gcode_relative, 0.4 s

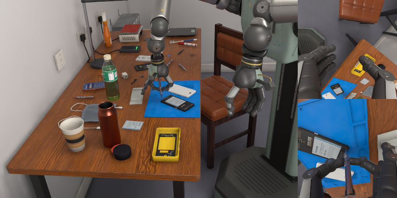R 510 -217 66, -6 -7 -100, 76 -65 0, 5, tips 0 -13 129, 23 81 144, 0 10 131, -23 81 144. L 472 292 216, 18 0 -98, 98 -2 18, 52, tips 0 36 145, 23 -34 146, 0 -34 146, -23 -34 146. Base. Camera 1056 971 770, -33 -80 -49, -90 42 -8

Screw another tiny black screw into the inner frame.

T1 G91 G1 X-0.9 Y0.8 Z-8.9 A0.0 B0.0 C0.0 S0.0
T2 G91 G1 X0.0 Y0.0 Z0.0 A0.0 B0.0 C0.0 S52.3
